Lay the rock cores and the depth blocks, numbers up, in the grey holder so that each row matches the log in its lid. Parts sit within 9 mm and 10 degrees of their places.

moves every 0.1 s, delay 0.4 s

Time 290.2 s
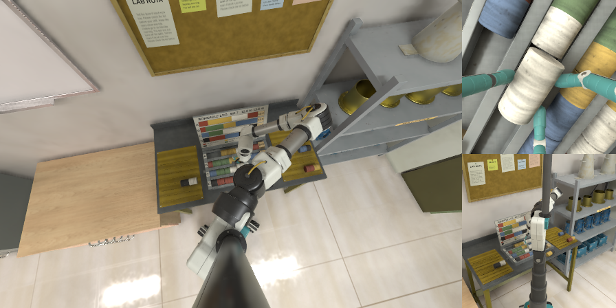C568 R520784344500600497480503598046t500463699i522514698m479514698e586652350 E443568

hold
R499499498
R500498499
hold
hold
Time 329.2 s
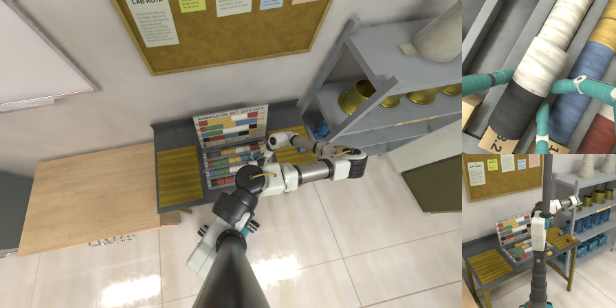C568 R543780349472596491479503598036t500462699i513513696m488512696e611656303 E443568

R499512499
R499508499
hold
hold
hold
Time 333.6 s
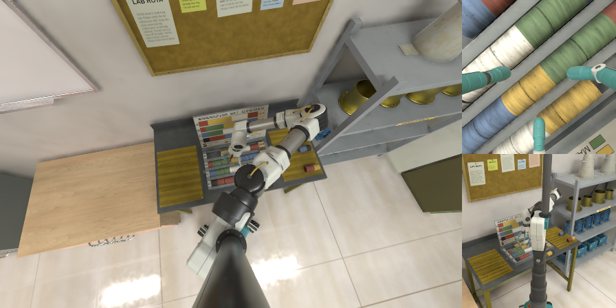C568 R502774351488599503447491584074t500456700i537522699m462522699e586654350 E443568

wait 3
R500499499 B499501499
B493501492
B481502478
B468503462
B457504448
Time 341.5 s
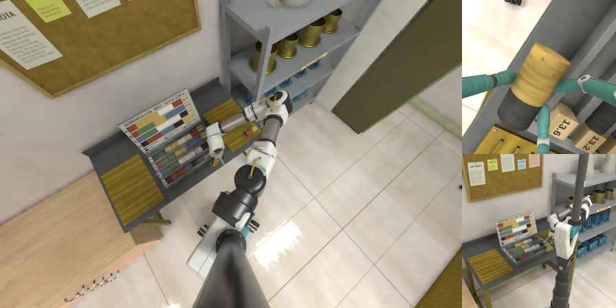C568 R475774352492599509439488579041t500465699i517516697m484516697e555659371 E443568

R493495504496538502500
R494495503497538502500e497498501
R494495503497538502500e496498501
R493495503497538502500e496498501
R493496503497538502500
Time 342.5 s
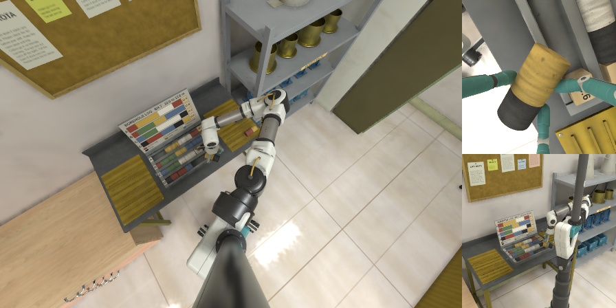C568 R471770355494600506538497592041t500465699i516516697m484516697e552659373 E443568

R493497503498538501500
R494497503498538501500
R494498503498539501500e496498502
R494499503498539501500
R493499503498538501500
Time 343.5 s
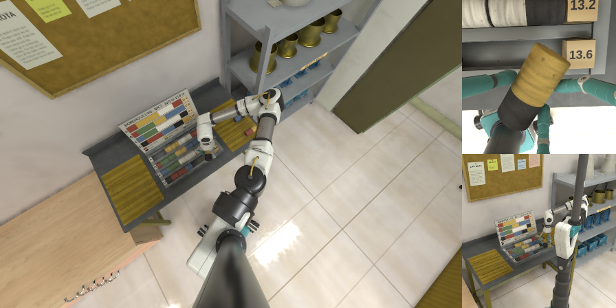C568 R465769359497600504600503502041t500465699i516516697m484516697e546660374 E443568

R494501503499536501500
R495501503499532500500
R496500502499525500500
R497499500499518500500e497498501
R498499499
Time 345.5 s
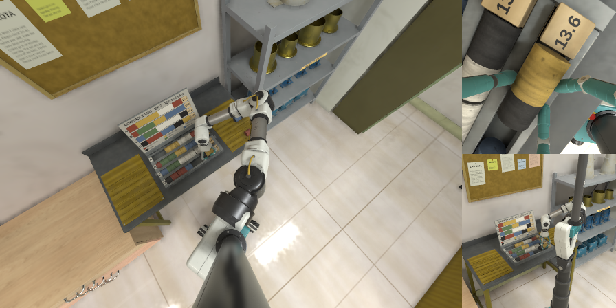C568 R460784363498600502560503420041t500465699i516516697m484516697e536665376 E443568

hold
R500498498
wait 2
Rt500510498i495493498m505493498
R499499499t500501500i499500500m500500501
Rt500499500i501501500m499501500
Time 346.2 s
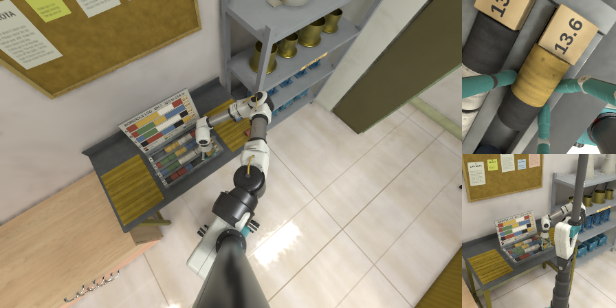C568 R461787363498600502560503420041t500465699i516516697m484516697e536666376 E443568

R499499500t500499500i502501500m498501500
Rt500498500m497500500
R500498499t500497500i503501500m497501500
R500492499t500492500i516505501m485505501
R501483498t500491500i521506502m480505502
R501470498t500495501i515503502m485503502
R502459498t500500501
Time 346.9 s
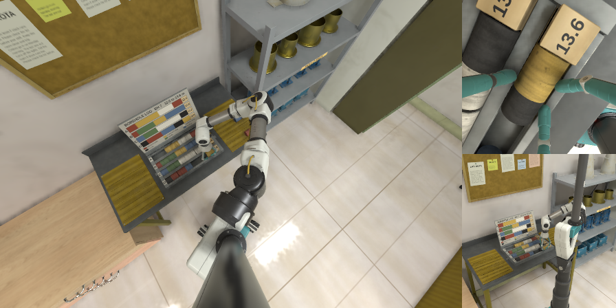C568 R460787364498600502560503420046t500462699i518518697m482518697e535666377 E443568

R504456502t500502500
R509461508i500499500
R518471521
R527481534500501499500
R535489545
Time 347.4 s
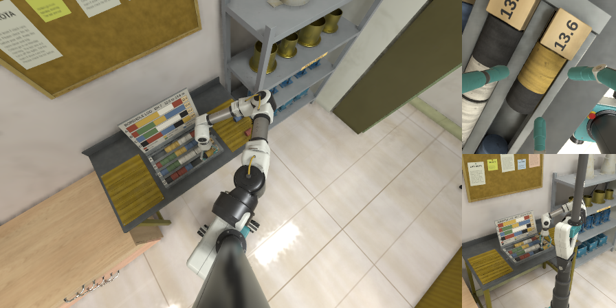C568 R460777364497600502560503420076t500455700i538523699m463523700e541662376 E443568

R539495551
R540499553499500499500
R540500554
R541501554
R541502554
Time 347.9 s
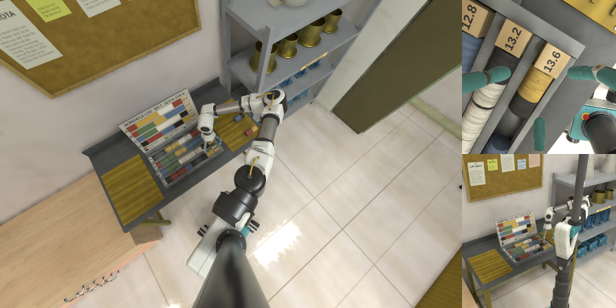C568 R470767377498600502559503419075t500456700i538522699m463522700e555659371 E443568

R541502554
R540503554
R540504554500501499500
R540506553
R540508553
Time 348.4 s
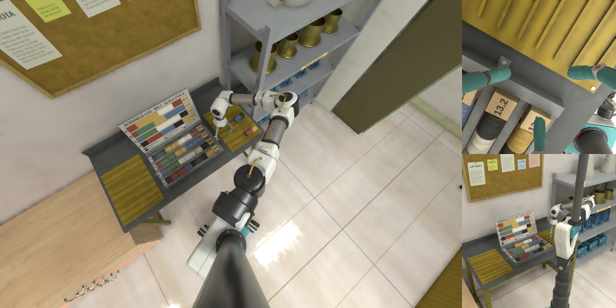C568 R486768398499600501559501419075t500456700i538522699m463522700e562658368 E443568

R540509552e487504507
R538509549e483505510
R534508544
R525505534501500499500
R518503523
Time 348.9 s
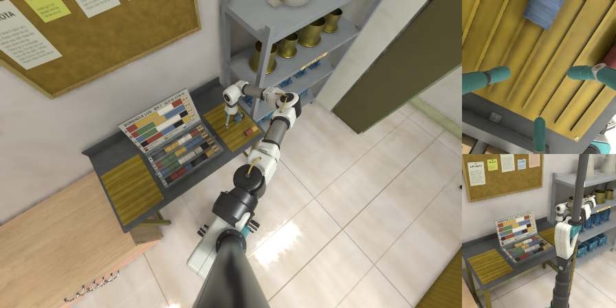C568 R503770422499600500558500419075t500456700i538522699m463522700e563658367 E443568

R510501511
hold
R501498499
hold
hold
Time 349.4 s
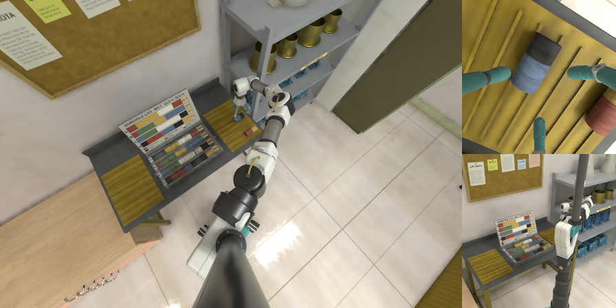C568 R516775440500600500558500419075t500456700i538522699m463522700e556661370 E443568

hold
hold
R500497497
hold
hold
R500498497
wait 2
R500505498
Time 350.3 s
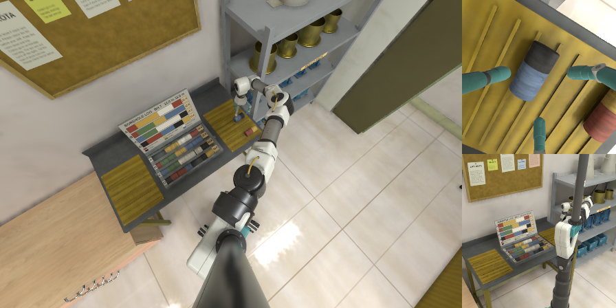C568 R517775441500600500558500419075t500456700i538522699m463522700e556661370 E443568

R500512498500499501500
R500522498
R501527499500499501500
R500528498
R500525498
R500519498
R500512497
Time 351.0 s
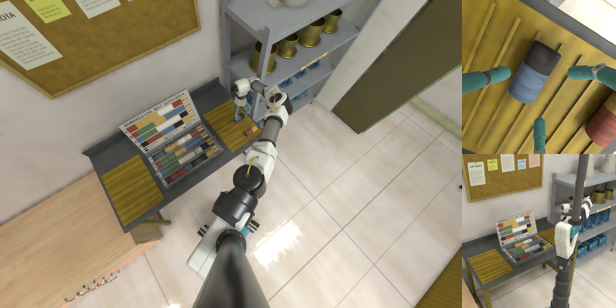C568 R517779441500600500559500419075t500456700i538522699m463522700e554662371 E443568

R500506498
R500501497
hold
hold
hold
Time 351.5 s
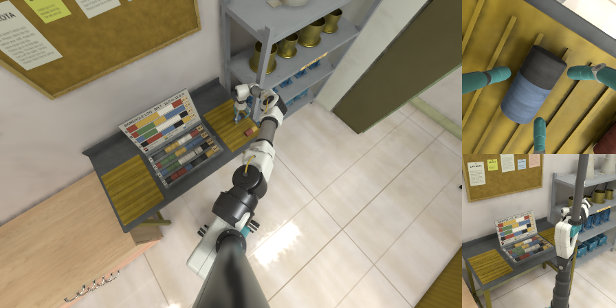C568 R517790441499600500559500419075t500456700i538522699m463522700e549667372 E443568

Rt500503500i498499500m502498500
Rt500508500i493496500m507495500
Rt500512500i490494500m510493500
Rt500512500i490494500m510494500
Rt500502499i497498499m503498499
Rt500508497i491493497m510493497
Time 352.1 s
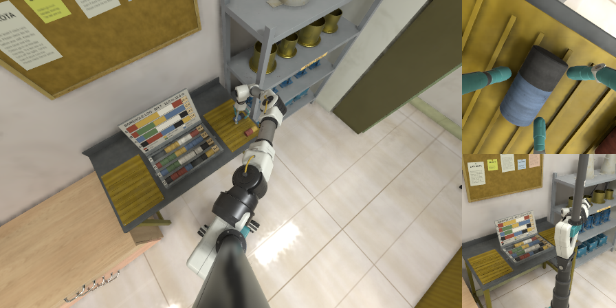C568 R517791441499600500559500419072t500458700i537521699m464521700e549668372 E443568

Rt500516496i483488495m518487494
Rt500519496i482487495m518487495
R500496498t500523495i485486495m515486495
R500491498i490486497m511485496
R500482498t500521496i492485497m509484496
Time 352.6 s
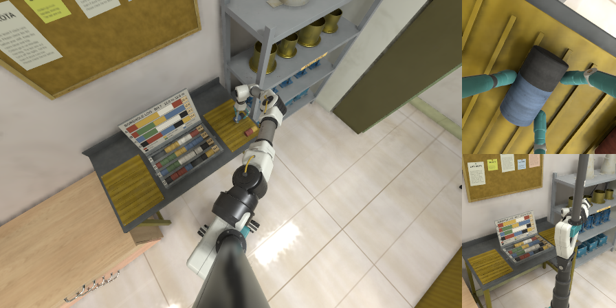C568 R517791441499600500559500419053t500465699i527517698m474517699e549668372 E443568

R500468497m508483496
R499458496i492484496m508482496
R497454493500500500500
R492458488t500522495i486489495m515488495
R482467476
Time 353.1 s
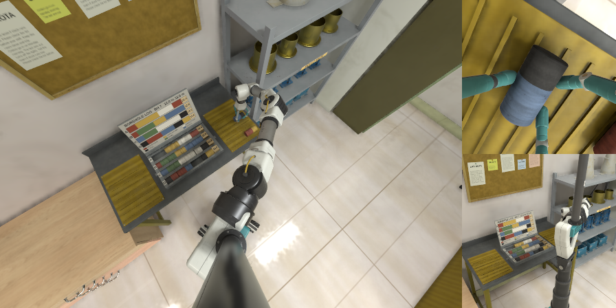C568 R517788441499600500559500420045t500465699i521516698m480516698e550667371 E443568

R472475464
R464483454i490487495m510486495
R459488448
R457492446i491486495m510485495
R457494445500500501500
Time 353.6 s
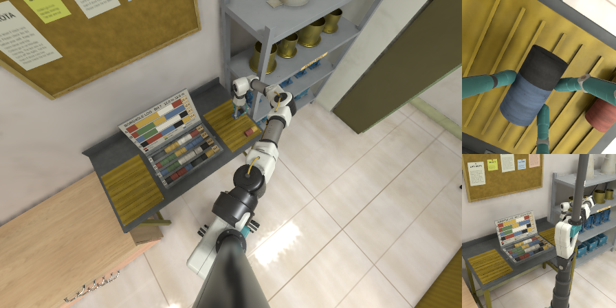C568 R512772435499600500559500420042t500465699i517516698m483516698e560659368 E443568

R458495445i492486496m509484495
R458495445
R458496445500500500500
R457496445i493485496m508483495
R457497445e481502510
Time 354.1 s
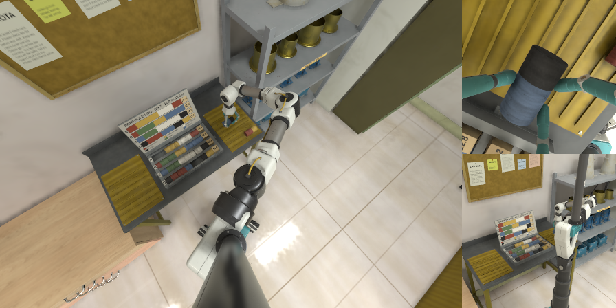C568 R496769415499600501559501420041t500465699i517515697m483516697e562658367 E443568

R457497445500500501500e477501511
R457497445
R458498445
R458500446
R458502446500500501500i494485497m507483496
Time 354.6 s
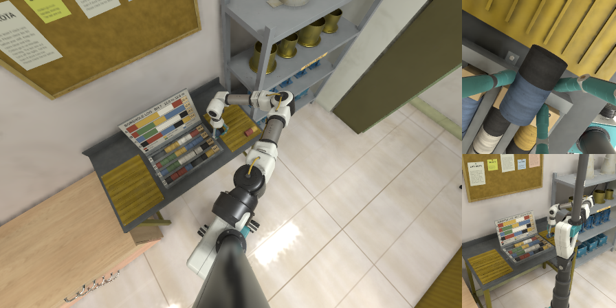C568 R475768390499600501559501419042t500464699i517515697m483515697e555659370 E443568

R458503446e456507510
R458503446e452507509
R461503449e451506507
R465503454
R473501464501500501500
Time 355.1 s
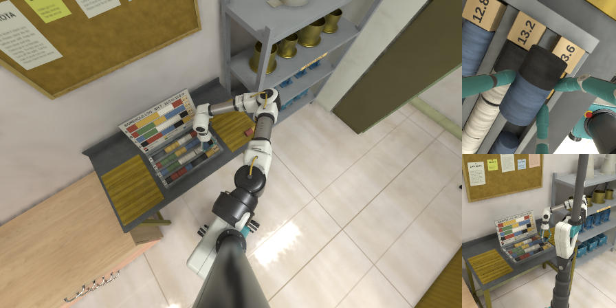C568 R457769367498600501559502419042t500464699i518515697m483515697e539661376 E443568

R482500474i495485497m506483496
R490499486
R497499493
hold
Rm505482496
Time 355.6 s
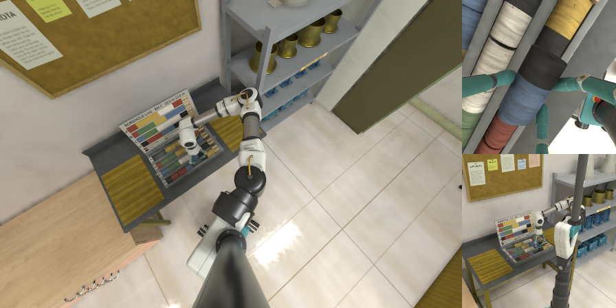C568 R444771351498600502559503420042t500464699i518515698m482515697e523663378 E443568

hold
hold
Ri489489495m513489495
hold
R500498499
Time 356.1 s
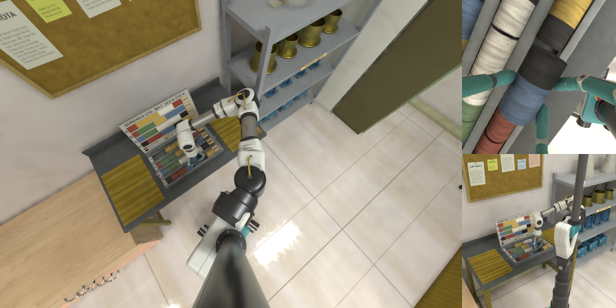C568 R443771349497600502559503419042t500464699i517514698m482514697e520664378 E443568

Rm511487495
R500498499
Ri490487495m509486495
R501498499
hold
hold
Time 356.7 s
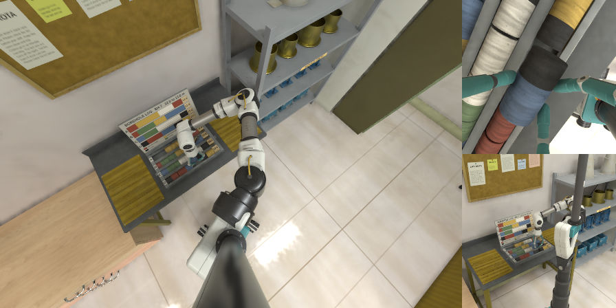C568 R443771349497600502559503419041t500465699i516516697m484516697e520664378 E443568

R500500498502500497500i490488496m510488496
R499502498504500494500
R497505498507500491500
R496508497508499490500
R497510497507499491500
R498512497506500493500
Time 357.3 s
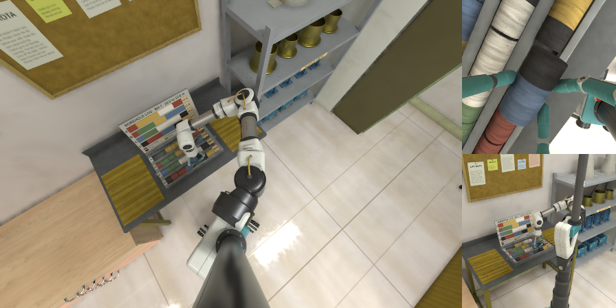C568 R443772349499600503559503419040t500465699i516516697m484516697e519664378 E443568

R499511498
R499509497
R497505496
R495502495
hold
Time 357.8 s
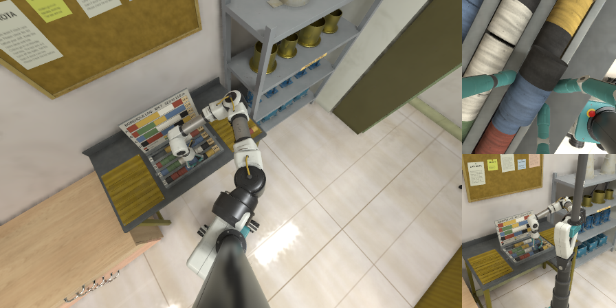C568 R443777349512599512560503420040t500465699i516516697m484516697e506666377 E443568

hold
R502499499498500503500
R505500501496500505500
R506501503494500508500
R506502503493500509500
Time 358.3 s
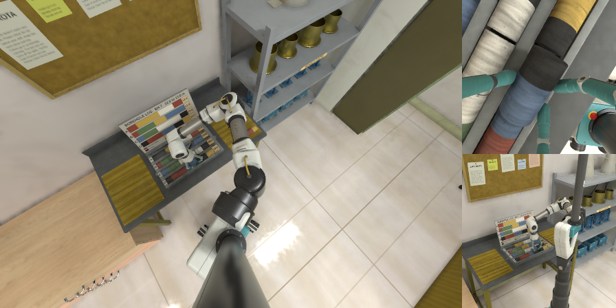C568 R441779349512598513560503420040t500465699i516516697m484516697e503668377 E443568

R504504502494500508500
R503507500496500506500
R501511499498500504500
R500514499
R500513499e498504499
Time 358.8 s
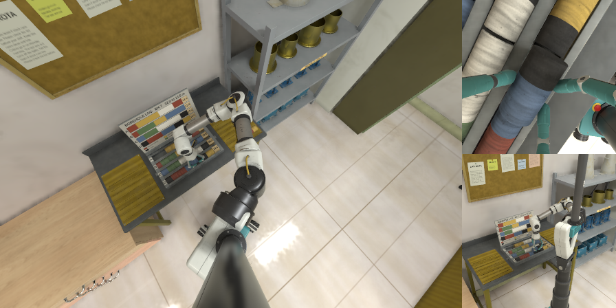C568 R442781349504600506560503420040t500465699i516516697m484516697e511668378 E443568

R501509498
R500504498
hold
R501499498
hold
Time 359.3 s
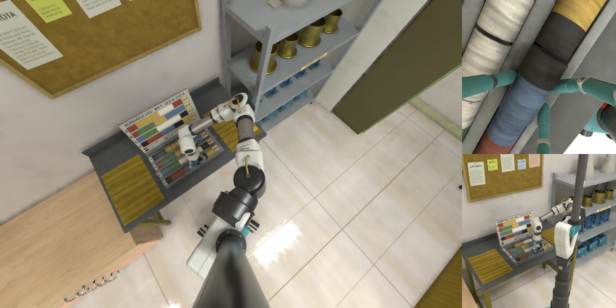C568 R442786349499600503560503420040t500465699i516516697m484516697e515670377 E443568

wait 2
R500499499t500511498i495493498m505493498
Rt500501500i500500501m500500501
R499498500t500499500i501500500m499500500
Rt500499500i502501500m498500500
Rt500499500m497501500
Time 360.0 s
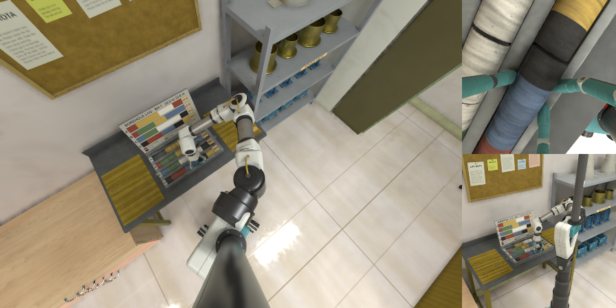C568 R442788349499600503559503420041t500464699i516516697m484516697e514671377 E443568

R500498499t500497500i503501500m497501500
R500493499t500492500i514505501m486505501
R501484498t500491500i517505502m483505502
R501471497t500495500i515504501m485504501
R501461497t500499500m492501501
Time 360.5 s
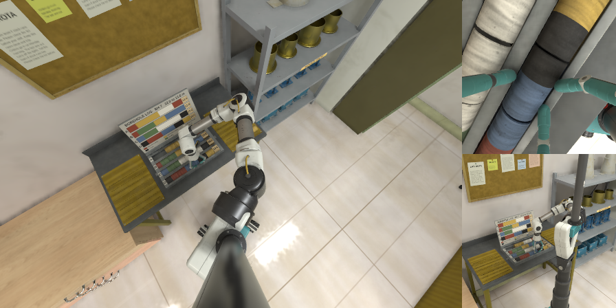C568 R442787350499600503559503420045t500462699i518517698m482518697e514671377 E443568

R504458500t500502500i503500500
R509462503
R522471511i501499500
R535479520
R547487528499500499500
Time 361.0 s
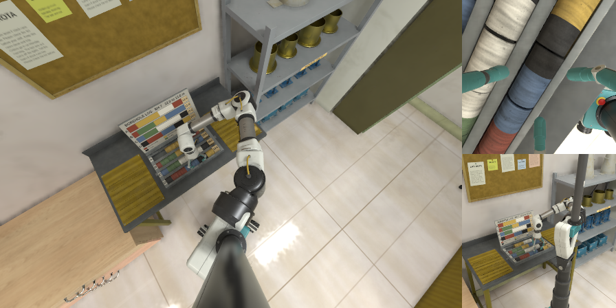C568 R442776350499600503560503420075t500455699i537522699m463522699e518666378 E443568

R554493532
R556498534
R556500534
R556500534
R556500534
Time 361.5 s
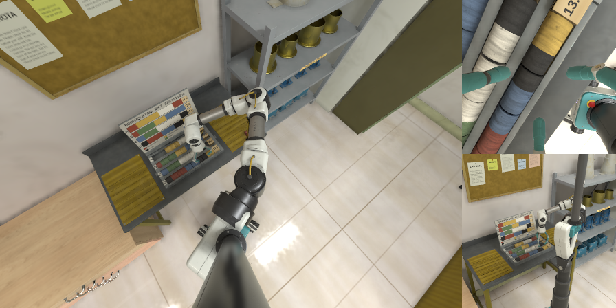C568 R455767358499600503559503420075t500456699i538522699m462522699e532662378 E443568

R556501535
R556502535499500500500
R556502535e541493475
R556502534
R557503534
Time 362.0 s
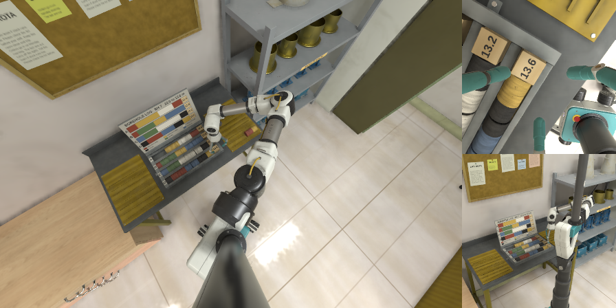C568 R478768373499600502559502420075t500456699i538522699m462522699e558659370 E443568

R556503534500500499500
R556504534
R555506534
R556507534
R555508534500501500500
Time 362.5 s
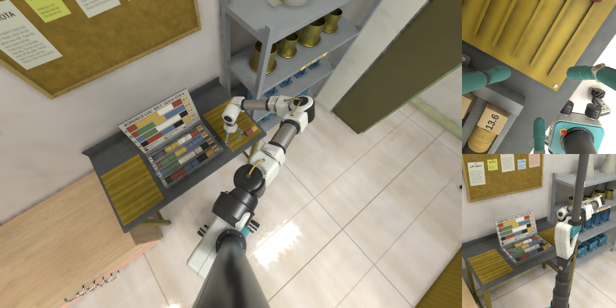C568 R502769388499600501560501420075t500456699i538522699m462522699e575654360 E443568

R552508531
R546507528
R536505521
R525503514
R513501507
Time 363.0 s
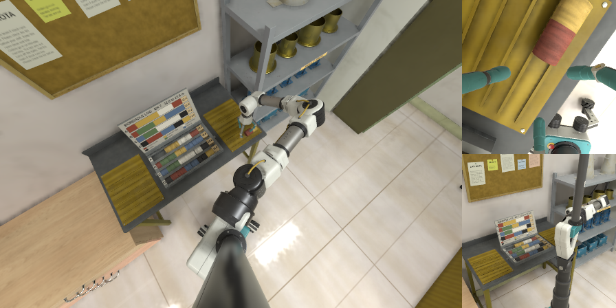C568 R528773405500600500559500419075t500456699i538522699m462522699e583651353 E443568

hold
R501499500
hold
Re503516498
hold
